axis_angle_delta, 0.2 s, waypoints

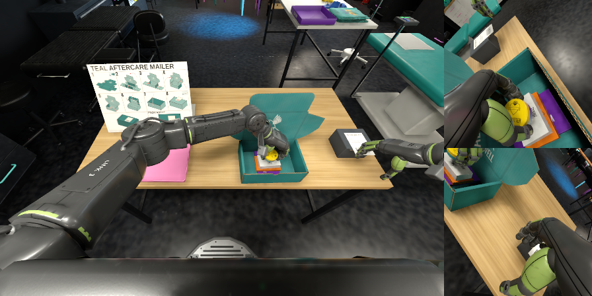R 373 -502 943, 0 0 -100, 91 42 0, 76, tips 15 1 124, 21 92 125, 4 92 126, -12 93 122, -27 93 108. L 443 -197 885, 0 0 -100, -3 100 0, 43, tips 15 -14 124, 21 -69 125, 4 -75 126, -13 -71 122, -27 -68 109. Base. Head 0 54. Camera 96 -4 1431, 58 0 -81, 0 -100 0

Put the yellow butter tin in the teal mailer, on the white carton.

right position: 0.0 0.1 0.0; rotation: 0.40 -0.43 0.81 0.5; gripper: 7.6; thumb: 0.0 0.0 0.0; index: -0.1 0.1 0.1; middle: 0.0 0.0 0.0; ring: 0.0 0.0 0.0; little: 0.0 0.1 0.0
left position: 0.0 -0.1 -1.7; rotation: -0.57 -0.15 0.81 0.9; gripper: 2.8; thumb: 0.0 -2.7 -0.6; index: -0.1 1.0 -0.3; middle: 0.0 1.0 -0.3; ring: 0.1 0.4 -0.1; little: 0.0 0.0 0.0
base: 0.0 0.0 0.0
head: 0.1 0.0
